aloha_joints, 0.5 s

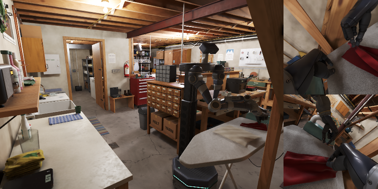R joints -4 45 -46 52 75 -51 -59, 525 158 90, 4 30 -95, 16 94 30, 0, tips 15 39 126, 17 52 126, 6 45 63, -10 43 56, -22 42 51. L joints 67 6 -44 97 37 -58 -34, 505 283 80, 26 -14 -96, -96 10 -27, 1, tips 15 -35 125, 16 -58 126, 6 -44 74, -10 -40 66, -21 -39 60. Torso joints 701. Base. Camera 917 -1456 630, -78 58 -21, 60 80 -1
[1.168, 0.097, -0.770, 1.689, 0.638, -1.007, -0.591, 0.01, 0.015, -0.035, 0.125, 0.016, -0.058, 0.126, 0.006, -0.044, 0.074, -0.010, -0.040, 0.066, -0.021, -0.039, 0.060, -0.071, 0.786, -0.805, 0.915, 1.311, -0.890, -1.030, 0.00, 0.015, 0.039, 0.126, 0.017, 0.052, 0.126, 0.006, 0.045, 0.063, -0.010, 0.043, 0.056, -0.022, 0.042, 0.051, 0.701, 0.000, 0.000, 0.000]

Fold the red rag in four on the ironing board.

[1.167, 0.097, -0.770, 1.689, 0.638, -1.007, -0.591, 0.01, 0.015, -0.035, 0.125, 0.016, -0.058, 0.126, 0.006, -0.044, 0.074, -0.010, -0.040, 0.066, -0.021, -0.039, 0.060, 0.015, 0.694, -0.744, 0.974, 1.393, -0.888, -1.178, 0.00, 0.017, 0.058, 0.119, 0.020, 0.035, 0.119, 0.006, 0.045, 0.062, -0.010, 0.043, 0.056, -0.021, 0.041, 0.051, 0.701, 0.000, 0.000, 0.000]
